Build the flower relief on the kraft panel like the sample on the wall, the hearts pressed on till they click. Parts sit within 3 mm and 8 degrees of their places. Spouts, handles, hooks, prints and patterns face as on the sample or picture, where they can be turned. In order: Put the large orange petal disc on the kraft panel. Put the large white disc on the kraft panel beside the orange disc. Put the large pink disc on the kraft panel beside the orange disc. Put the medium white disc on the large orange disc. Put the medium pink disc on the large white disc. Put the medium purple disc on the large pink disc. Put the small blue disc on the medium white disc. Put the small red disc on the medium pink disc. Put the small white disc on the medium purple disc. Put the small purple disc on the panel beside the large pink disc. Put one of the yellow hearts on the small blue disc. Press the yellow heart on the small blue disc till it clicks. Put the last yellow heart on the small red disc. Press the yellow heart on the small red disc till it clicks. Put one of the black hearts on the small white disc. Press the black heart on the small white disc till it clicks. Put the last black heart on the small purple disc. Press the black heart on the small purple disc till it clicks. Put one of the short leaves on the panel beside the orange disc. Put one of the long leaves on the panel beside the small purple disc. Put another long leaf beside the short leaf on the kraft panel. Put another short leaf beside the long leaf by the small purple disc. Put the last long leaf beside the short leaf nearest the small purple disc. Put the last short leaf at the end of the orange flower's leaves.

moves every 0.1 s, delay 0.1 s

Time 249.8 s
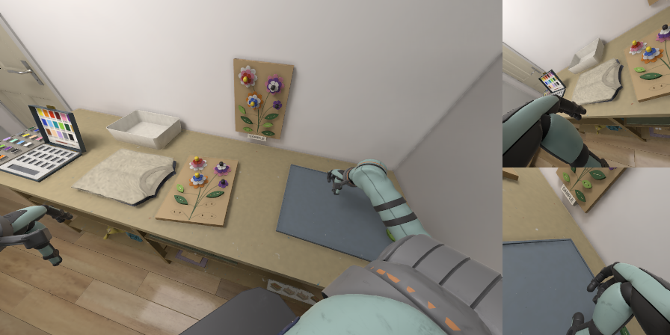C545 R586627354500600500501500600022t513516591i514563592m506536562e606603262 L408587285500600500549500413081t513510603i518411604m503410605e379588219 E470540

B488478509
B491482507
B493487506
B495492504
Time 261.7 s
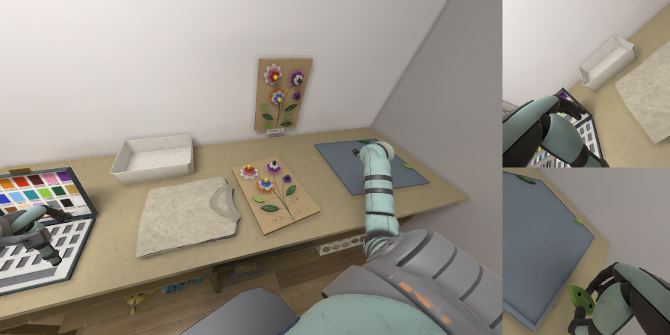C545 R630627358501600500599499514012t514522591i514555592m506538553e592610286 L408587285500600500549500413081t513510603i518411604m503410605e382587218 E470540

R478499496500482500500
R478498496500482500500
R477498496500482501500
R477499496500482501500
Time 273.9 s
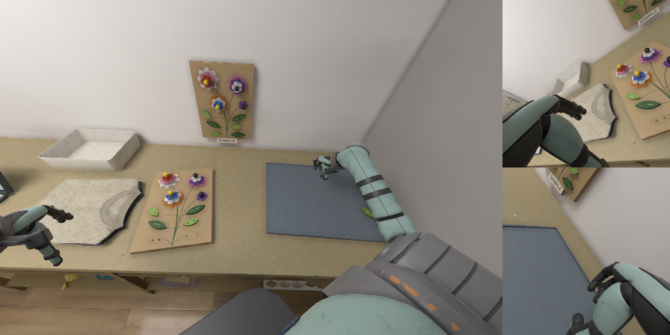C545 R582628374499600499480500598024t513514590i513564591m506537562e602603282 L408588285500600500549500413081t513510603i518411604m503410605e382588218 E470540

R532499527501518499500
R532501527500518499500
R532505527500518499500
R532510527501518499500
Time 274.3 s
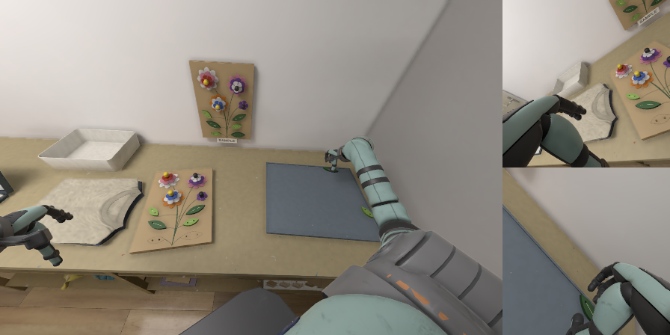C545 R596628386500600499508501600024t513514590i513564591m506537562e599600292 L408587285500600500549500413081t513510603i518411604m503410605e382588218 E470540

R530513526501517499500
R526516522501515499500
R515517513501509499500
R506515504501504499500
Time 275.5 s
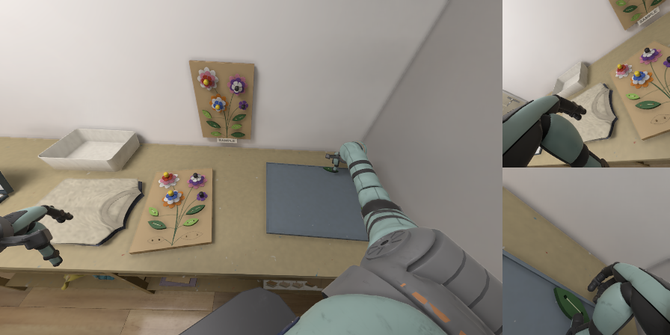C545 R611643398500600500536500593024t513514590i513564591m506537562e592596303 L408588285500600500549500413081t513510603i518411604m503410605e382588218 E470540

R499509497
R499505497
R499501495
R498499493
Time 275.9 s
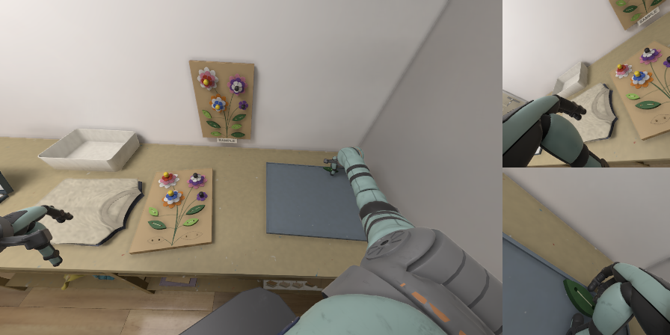C545 R611648397500600500536500593024t513514590i513564591m506537562e591598303 L408587285500600500549500413081t513510603i518411604m503410605e382588218 E470540

R498501493
R498502494
hold
hold
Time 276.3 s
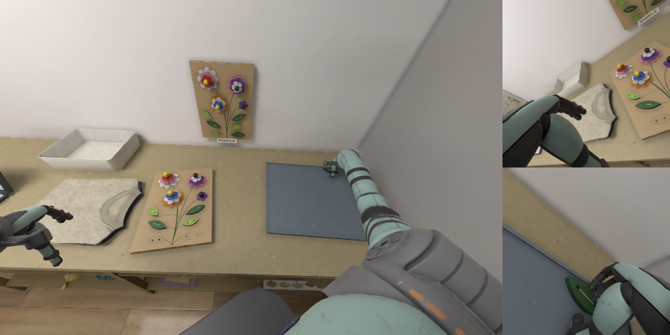C545 R610649395500600500536500593024t513514590i513565591m506537562e592599300 L408587285500600500549500413081t513510603i518411604m503410605e382588218 E470540

Rt500502500i500498500
Rt500505500i500495500
hold
Ri500495500
Ri500496501
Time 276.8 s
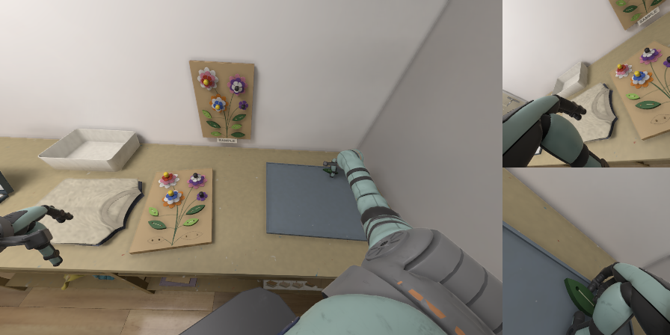C545 R610649395500600500536500593019t513518590i514561591m506537562e592600300 L408588285500600500549500413081t513510603i518411604m503410605e382588218 E470540

Ri501496501
Rt501502500i501496500
Rt501500500i500499500
Rt500502499i500498499m500500499
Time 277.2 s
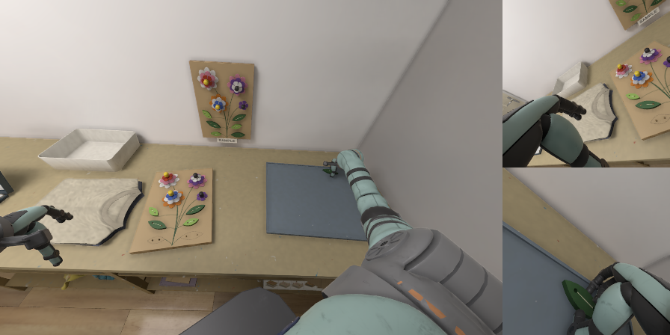C545 R610649395500600500536500593015t514519591i515557592m506537562e592599300 L408588285500600500549500413081t513510603i518411604m503410605e382588218 E470540

Rt500504499i500496499m500500497
hold
Rt500504499i501495499m500500497
R500496499t500504499m500500497
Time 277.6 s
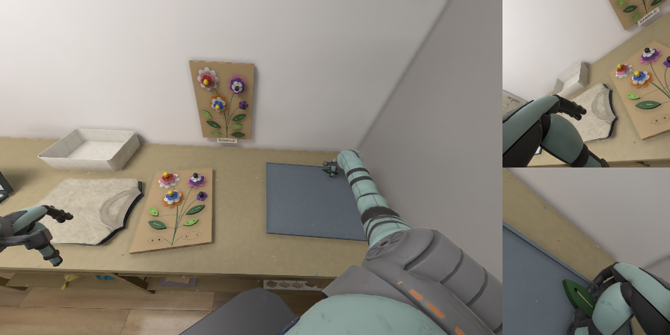C545 R610649395500600500536500593014t514520590i514556591m506537560e592600300 L408588285500600500549500413081t513510603i518411604m503410605e382588218 E470540

R500491499
R499484499m500500497
R499472499
R499462498
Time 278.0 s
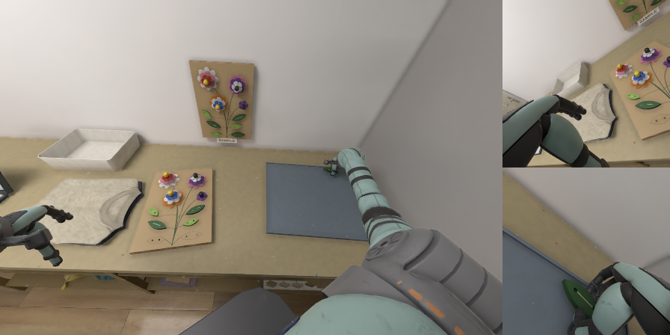C545 R610646395500600500536500593013t514521591i515556592m506537556e593599300 L408587285500600500549500413081t513510603i518411604m503410605e382588218 E470540

R496458496m500500498
R493460494
R489473492
R486489491i501494498m500501499
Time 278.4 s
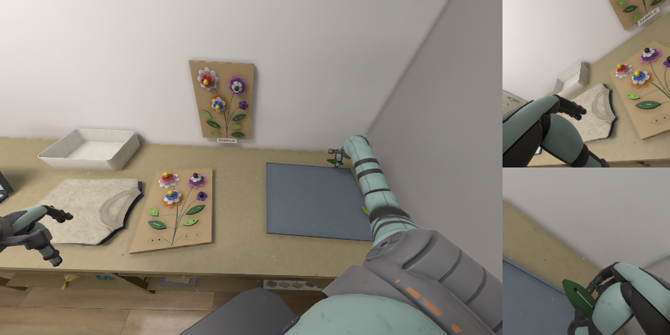C545 R608630394500600500536500593013t514521591i515557592m506537554e596597299 L408587285500600500549500413081t513510603i518411604m503410605e382588218 E470540

R491496494
R497498497
hold
hold
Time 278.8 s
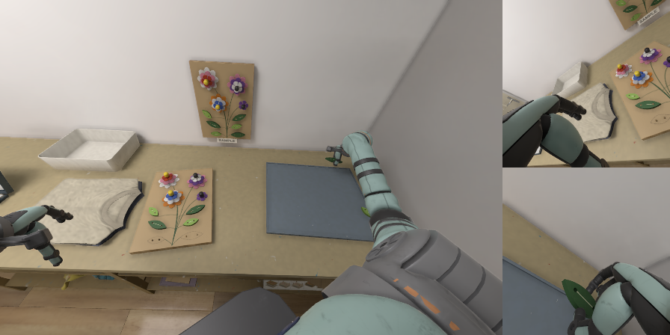C545 R604627392500600500536500593014t514521591i515556592m506538553e596598297 L408588285500600500549500413081t513510603i518411604m503410605e382588218 E470540

hold
B501504498
B502510495
B504517491
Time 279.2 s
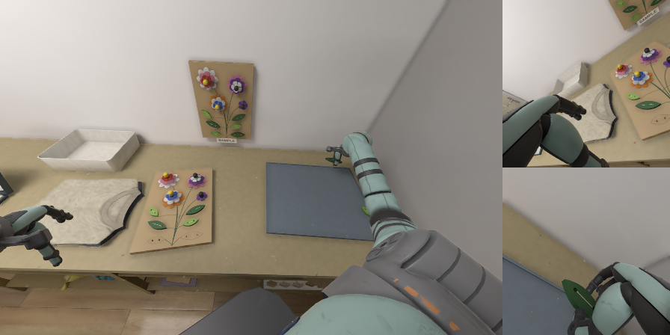C545 R604628392500600500536500593014t514521591i515556592m506538553e595598297 L408587285500600500549500413081t513510603i518411604m503410605e381588218 E470540

B506525487
B507532483
B508538480
B510543477
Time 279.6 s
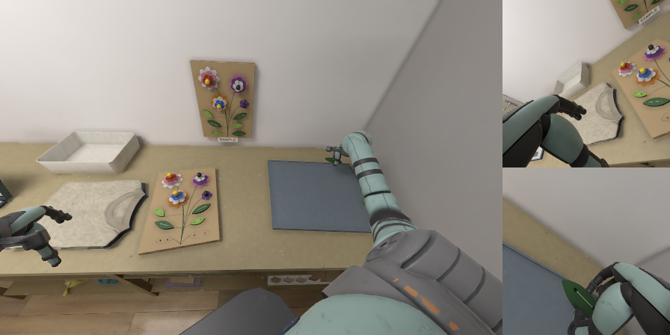C545 R604627392500600500536500593014t514521591i515556592m506538553e597598298 L408587285500600500549500413081t513510603i518411604m503410605e384588217 E470540

B512548474
B513554471
B514558469
B515561468
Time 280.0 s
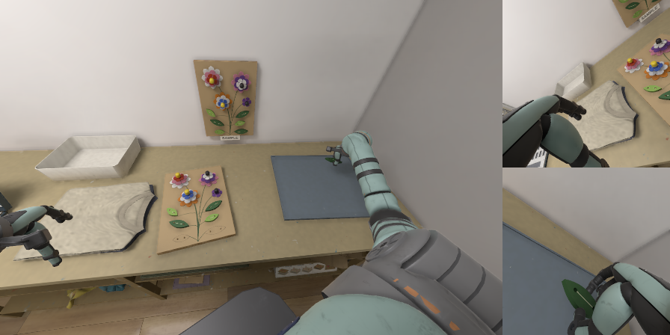C545 R604628392500600500536500593014t514521591i515556592m506538553e597598299 L408587285500600500549500413081t513510603i518411604m503410605e384588217 E470540

B516564466
B516566464
B517567464
B517568464
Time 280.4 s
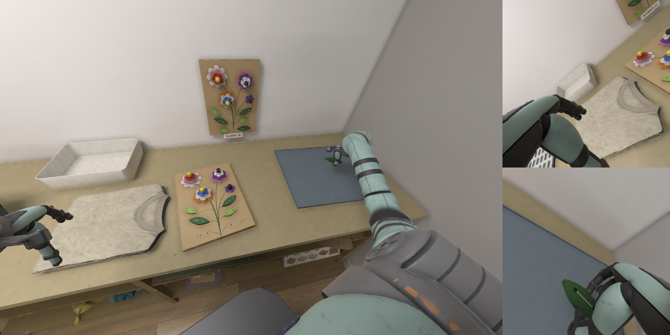C545 R604627392500600500536500593014t514521591i515556592m506538553e598598300 L408588285500600500549500413081t513510603i518411604m503410605e386588218 E470540

B517568464
B516567465
B516564466
B515562467
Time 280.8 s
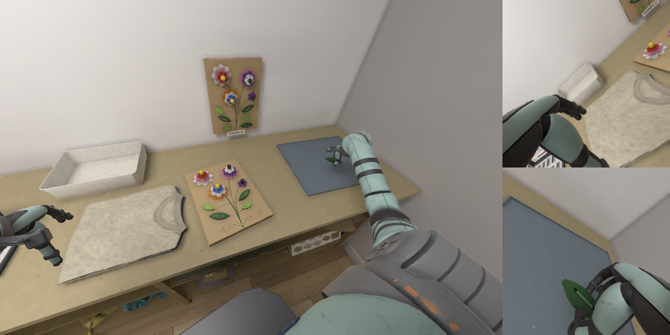C545 R604627392500600500536500593014t514521591i515556592m506538553e599598300 L408588285500600500549500413081t513510603i518411604m503410605e386588218 E470540

B514559468
B513555470
B512550473
B511545476
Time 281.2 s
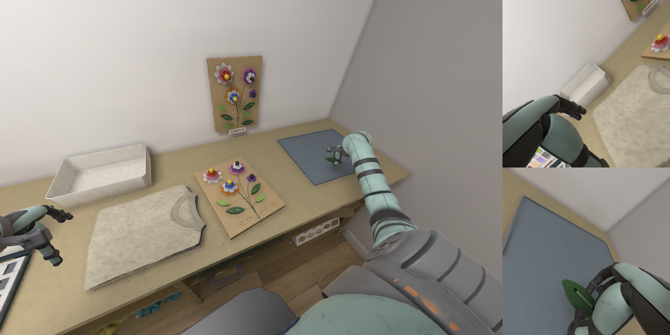C545 R605627392500600500536500593014t514521591i515556592m506538553e598598300 L409588285500600500549500413081t513510603i518411604m503410605e385588218 E470540

B510539479
B508534482
B506527486
B504520490
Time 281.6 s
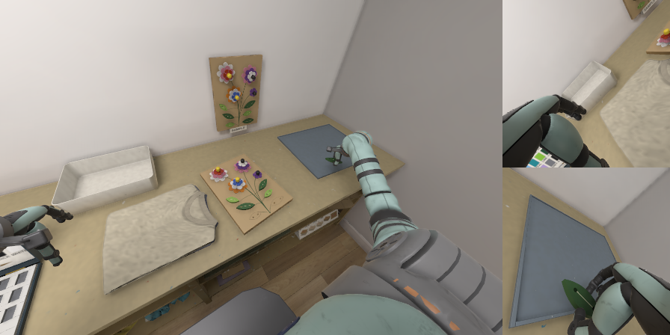C545 R605627392500600500536500593014t514521591i515556592m506538553e598598298 L409588285500600500549500413081t513510603i518411604m503410605e384588218 E470540

B503513493
hold
hold
hold
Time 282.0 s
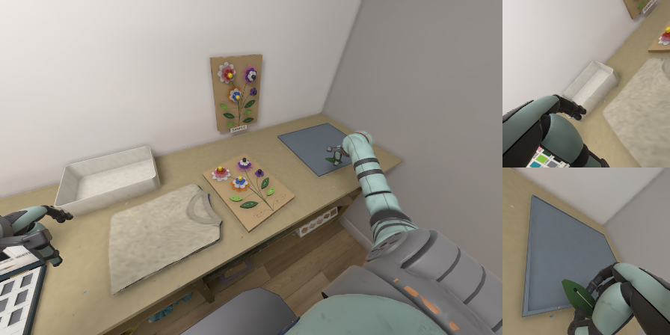C545 R605627392500600500536500593014t514521591i515556592m506538553e597598298 L409588285501600500549500413081t513510603i518411604m503410605e383588218 E470540

hold
hold
hold
hold
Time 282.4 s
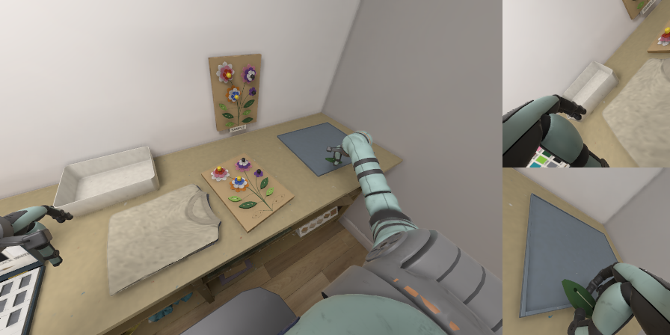C545 R604627392500600500536500593014t514521591i515556592m506538553e596598297 L408587285500600500549500413081t513510603i518411604m503410605e382588218 E470540

hold
hold
R493498494500497500500
R484498489500493500500
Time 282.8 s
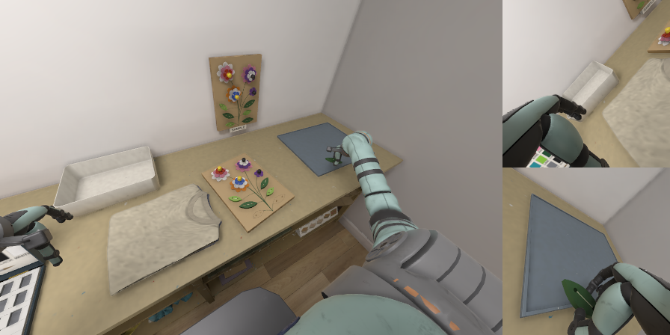C545 R604627391500600500535500594014t514521591i515556592m506538553e596598297 L408587285500600500549500413081t513510603i518411604m503410605e382588218 E470540

R474498483500488500500
R467498478500484500500
R463497476500483500500
R461498475500482501500
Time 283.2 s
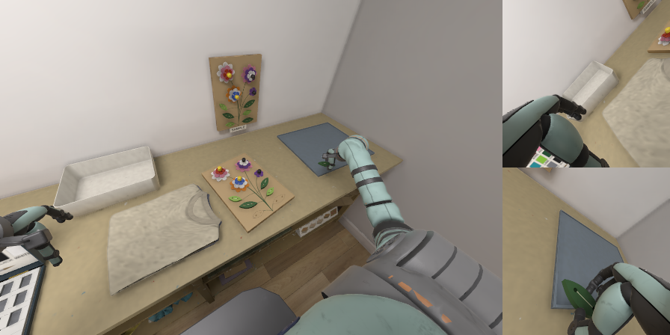C545 R592627384501600500516500599014t514521591i515556592m506538553e597602291 L408588285500600500549500413081t513510603i518411604m503410605e382588218 E470540

R461498475500482501500
R461498475500482501500
R461498475499481501500
R461499474499481500500
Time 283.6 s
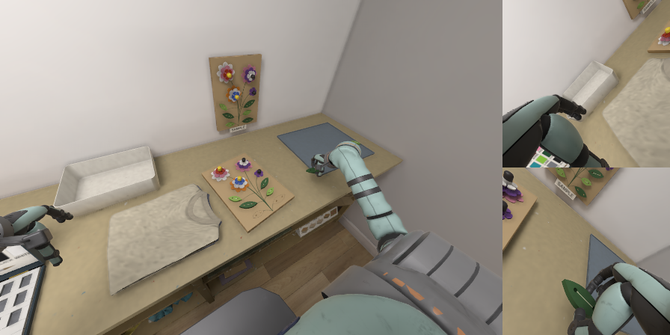C545 R574627374500600501489499599014t514521591i515556592m506538553e598605284 L408588285500600500549500413081t513510603i518411604m503410605e382588218 E470540

R461499474500482500500e498505492
R461499475500482501500e497506494
R460498475499481501500e497504497
R461498475499481501500
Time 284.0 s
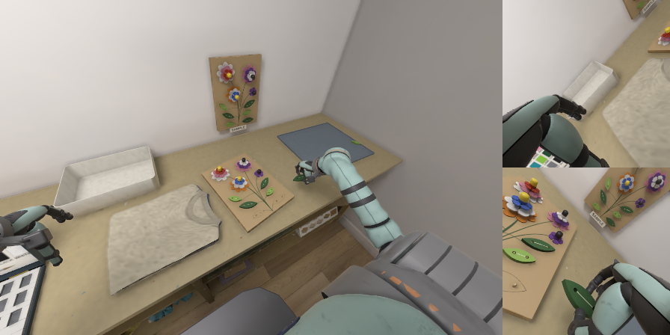C545 R557627363501600500462500592014t514521591i515556592m506538553e598607280 L408588285500600500549500413081t513510603i518411604m503410605e382588218 E470540

R462498476500482501500
R465501477500484501500
R474509483500488500500
R484517490499492500500e490510494
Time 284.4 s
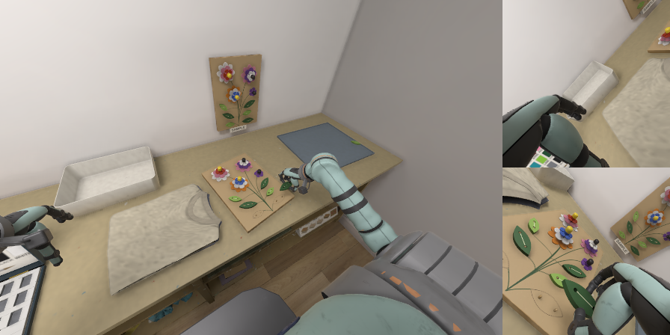C545 R541629353500600501440500580014t514521591i515556592m506538553e597608280 L408588285500600500549500413081t513510603i518411604m503410605e382588218 E470540

R493523495e489512491
R498525498
R500523499
R501518499
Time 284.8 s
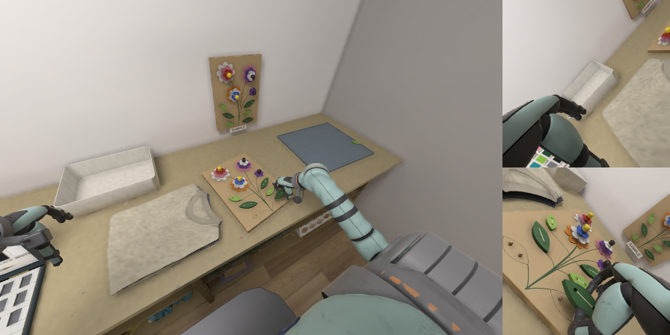C545 R538639352500600499436501577014t514521591i515556592m506538553e593613276 L408588285500600500549500413081t513510603i518411604m503410605e382588218 E470540

R501510499
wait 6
R501498499
hold
hold
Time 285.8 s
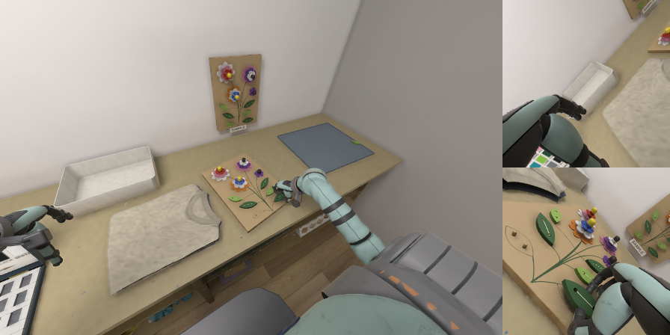C545 R538643352500600500436501577014t514521591i515556592m506538553e592614274 L408588285500600500549500413081t513510603i518411604m503410605e382588218 E470540

R499500500501500500500
R499502500
R500503499
R500503499
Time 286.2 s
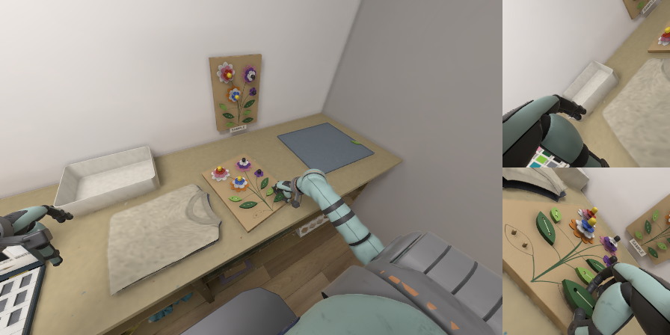C545 R538644352500600500436500577014t514521591i515556592m506538553e592614274 L408588285500600500549500413081t513510603i518411604m503410605e382588218 E470540

R500503499
R500503499
hold
hold
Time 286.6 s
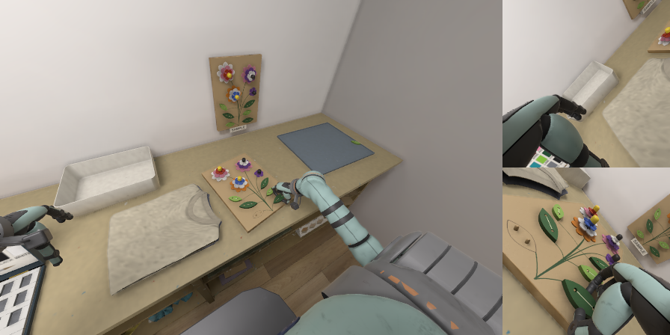C545 R538646352500600500436500577014t514521591i515556592m506538553e591615273 L408588285500600500549500413081t513510603i518411604m503410605e382588218 E470540

hold
Rt500502499i500497499
Rt499500500i500499500
Rt500499500i500501500
Rt500498500i500502500
Rt500497500i500502500
Rt500497500i500503500
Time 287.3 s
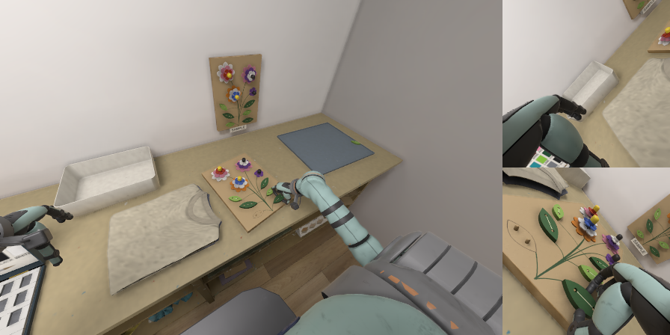C545 R538646352500600500436500577016t514519591i514558592m506538553e591615273 L408588285500600500549500413081t513510603i518411604m503410605e382588218 E470540

Rt500496500i500504500
Rt500498500
hold
hold
R500495499i500502500
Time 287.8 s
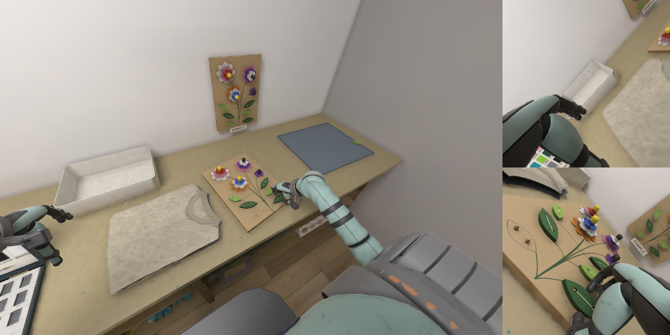C545 R538646352500600500436500577022t514515591i514561592m506538553e591615273 L408588285500600500549500413081t513510603i518411604m503410605e382588218 E470540

R500487499
R500477500m500499503
R500469499i499500500m500499506e505493511
R503465500m500499506
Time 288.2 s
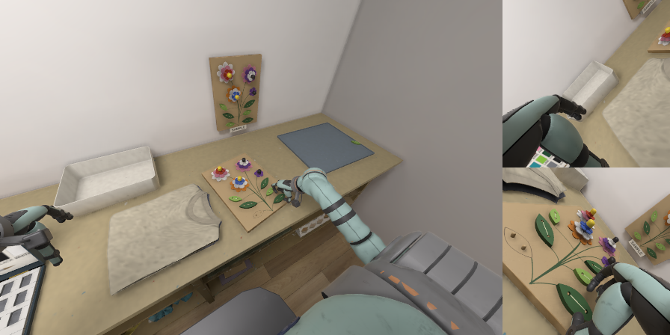C545 R538641352500600500436500577022t514515591i514563592m506537554e593613275 L408588285500600500549500413081t513510603i518411604m503410605e382588218 E470540

R507467504m500500505
R510476507m500500504
R512487508
R510495506
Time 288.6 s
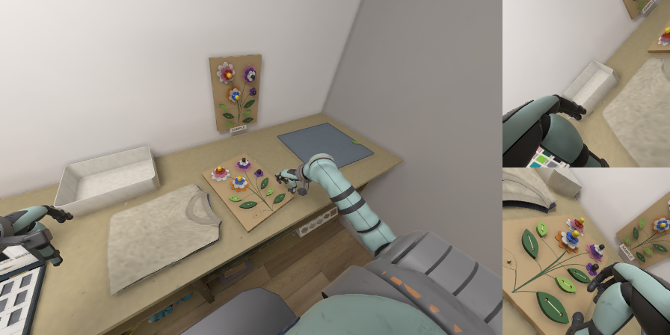C545 R541628354500600501436500577022t514515591i514563592m506536561e597608281 L408588285500600500549500413081t513510603i518411604m503410605e382588218 E470540

hold
hold
hold
hold
hold
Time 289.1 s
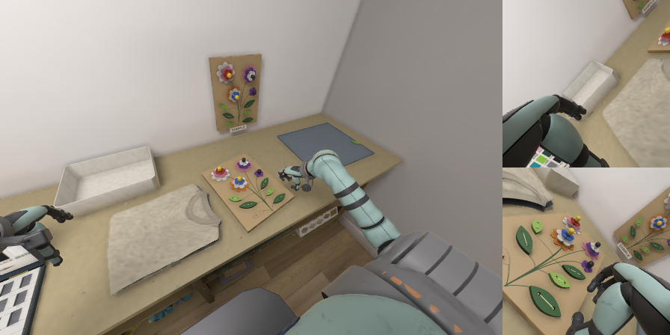C545 R543627355500600500436500577022t514515591i514563592m506536562e598607281 L408588285500600500549500413081t513510603i518411604m503410605e382588218 E470540

B501495500
B504485500
B507475500
B509466500
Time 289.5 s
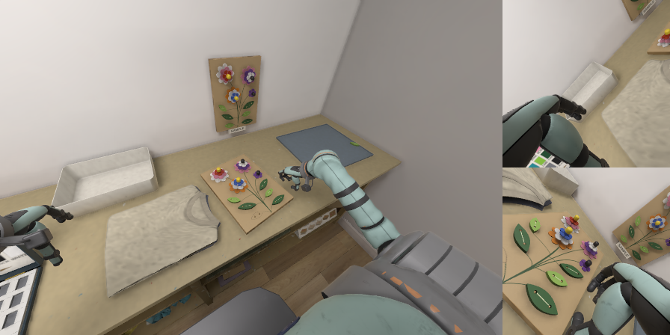C545 R544626356501600501436500577022t514515591i514563592m506536562e599607282 L409588286501600500549500413081t513510603i518411604m503410605e383588219 E470540

B511458500
B514450501
B515444501
B516440500
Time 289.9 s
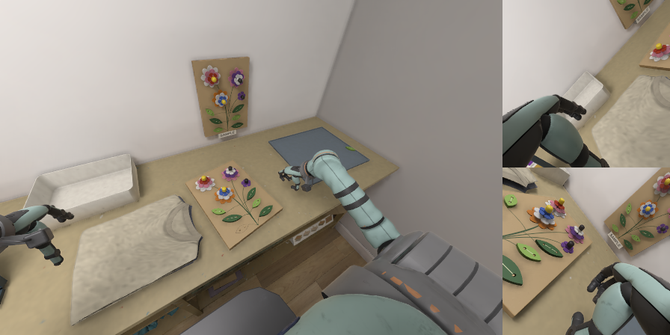C545 R543627356500600500436500577022t514515591i514563592m506536562e596607280 L409588285500600500549500413081t513510603i518411604m503410605e380588217 E470540

B517438500
B517437500
B517437500
B516439500
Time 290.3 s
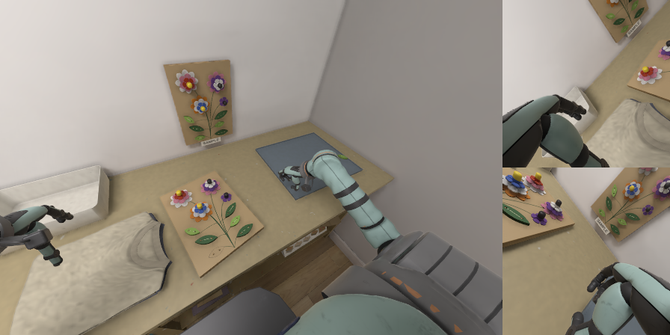C545 R543627355500600500436500577022t514515591i514563592m506536562e595607279 L408588285500600500549500413081t513510603i518411604m503410605e379588215 E470540

B515443501
B514449501
B512456500
B510464500
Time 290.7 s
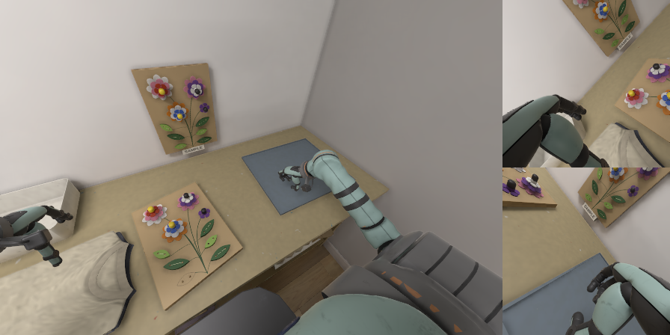C545 R543627355500600500436500577022t514515591i513563592m506536562e595607279 L408587285500600500549500413081t513510603i518411604m503410605e379588215 E470540

B507473500
B505483500
B502493500
hold
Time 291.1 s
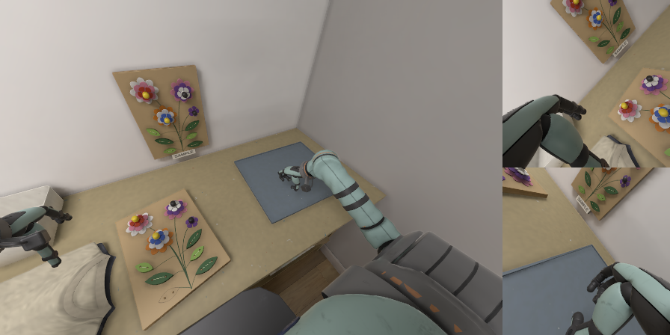C545 R542627355500600500436500577022t514515591i513563592m506536562e596607280 L408587284500600500549500413081t513510603i518411604m503410605e381588216 E470540

hold
hold
hold
hold
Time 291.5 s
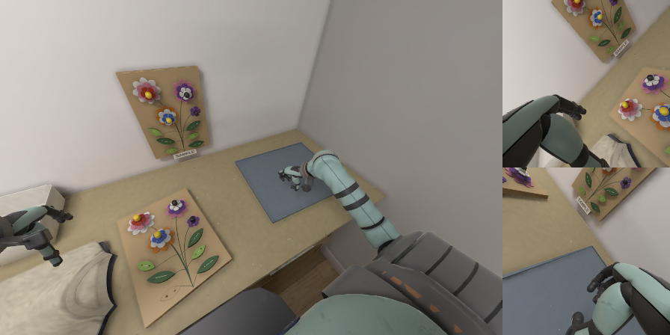C545 R543627356500600500436500577022t514515591i513563592m506536562e598607282 L409588285500600500549500413081t513510603i518411604m503410605e383588219 E470540

hold
hold
hold
R506498502500503500500
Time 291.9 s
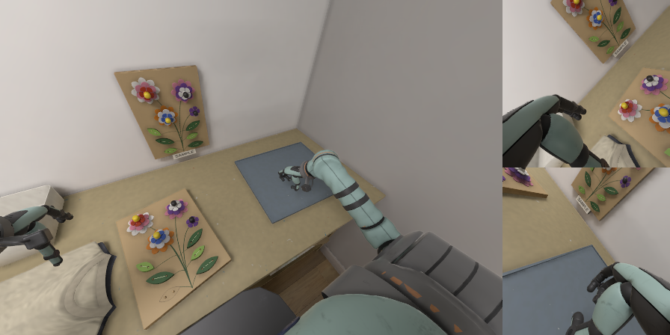C545 R543627355500600500436500577022t514515591i513563592m506536562e598607281 L408588285500600500549500413081t513510603i518411604m503410605e382588218 E470540

R513498508500508500500
R521498513500512500500
R527498516500515500500
R530499518501517500500e499501500
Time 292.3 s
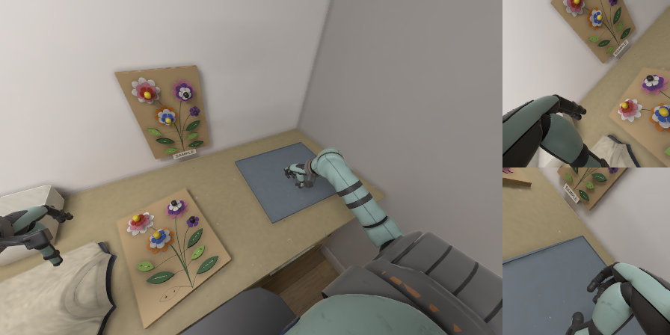C545 R550627360500600500447500585022t514515591i513563592m506536562e599606281 L408588285500600500549500413081t513510603i518411604m503410605e382588218 E470540

R531498519501518500500e497502502
R531498519500518500500e498500505
R531498520500518499500e498498506
R531498520501519499500e497498507
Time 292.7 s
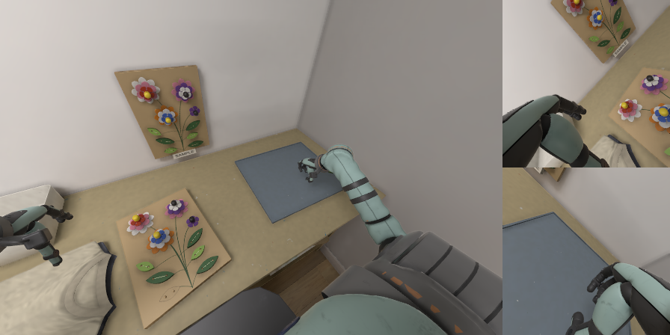C545 R564627369500600500472500596022t514515591i513563592m506536562e599606282 L408587285500600500549500413081t513510603i518411604m503410605e382588218 E470540

R532498519501519499500e497498508
R532499519500518499500e496498510
R531498519500518500500
R531498520501518500500
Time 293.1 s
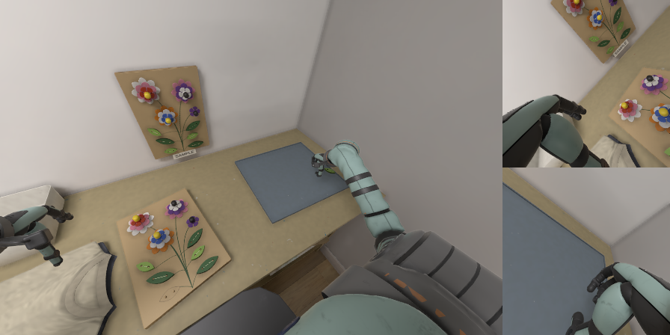C545 R579627378500600499500501600022t514515591i513563592m506536562e597605286 L408588285500600500549500413081t513510603i518411604m503410605e382588218 E470540

R531499520501518499500
R531501519501519499500
R531503519501519499500
R531506520500518499500
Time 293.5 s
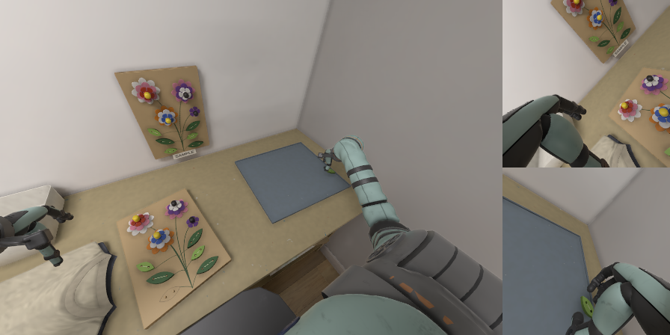C545 R593628387499600500528500596022t514515591i513563592m506536562e595603292 L408588285500600500549500413081t513510603i518411604m503410605e382588218 E470540

R531509520500518499500
R529511519501517499500
R526513516501515499500
R516515509501510499500
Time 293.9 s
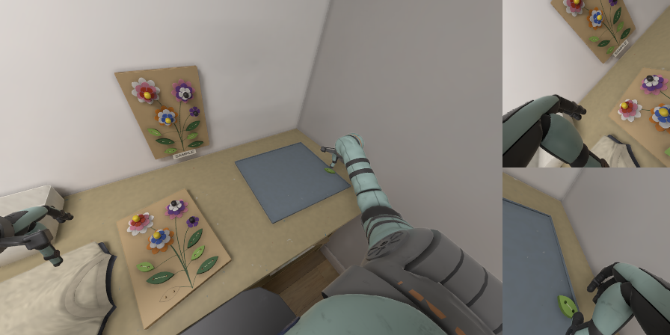C545 R606634395500600499552501585022t514515591i513563592m506536562e592599300 L408588285500600500549500413081t513510603i518411604m503410605e382588218 E470540

R506515503
R501509500501501499500
hold
hold
